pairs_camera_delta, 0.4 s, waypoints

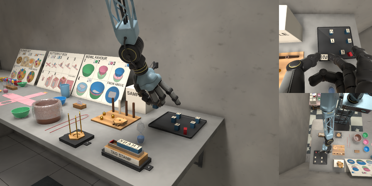R 73 41 929, 37 73 58, 74 14 -65, 17, tips 0 -26 174, 30 91 178, 0 15 178, -30 -25 119. Base. Camera 423, -1 -96 -29

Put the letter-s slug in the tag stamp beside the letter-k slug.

position x=-49 y=-12 z=-72 rotation rx=-0.3 ry=-25.9 rz=-7.3 grip=-15 thumb thumb_x=+0 thumb_y=+5 thumb_z=-2 middle middle_x=+0 middle_y=-9 middle_z=-4 ring ring_x=+0 ring_y=+0 ring_z=+0 | base forward=+0 left=+0 turn_left=+0.0
